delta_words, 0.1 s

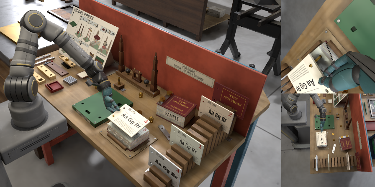R -74 785 927, 69 0 -72, -6 100 -5, 0, tips 16 35 104, 17 46 105, 3 44 104. Base. Camera 1765, 2 60 80, 100 -3 0

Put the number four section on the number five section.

R down 1 away 1 tipnear 1 cw 1 tipleft 2t500532480i499477487m501492495 B500500500
